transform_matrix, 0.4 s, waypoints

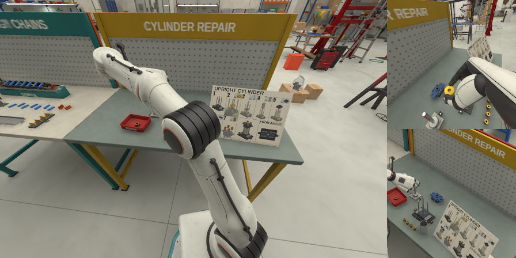R 730 223 260, 65 -2 -76, -3 -100 -1, 16, tips 22 39 177, 22 90 178, 9 64 89, -14 61 79, -32 59 72. Base. Camera 23 145 589, 72 -11 -69, -16 -99 0
matrix: 0.763 -0.031 0.645 0.730 -0.027 -1.000 -0.016 0.223 0.645 -0.005 -0.764 0.260; gripper: 0.016; thumb: 0.022 0.039 0.177; index: 0.022 0.090 0.178; middle: 0.009 0.064 0.089; ring: -0.014 0.061 0.079; little: -0.032 0.059 0.072
base: 0.000 0.000 0.000

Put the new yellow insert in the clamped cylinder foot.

matrix: 0.736 -0.279 0.617 0.682 -0.211 -0.960 -0.183 0.144 0.643 0.004 -0.765 0.267; gripper: 0.001; thumb: 0.023 0.051 0.174; index: 0.024 0.078 0.175; ring: -0.015 0.062 0.079; little: -0.031 0.060 0.073
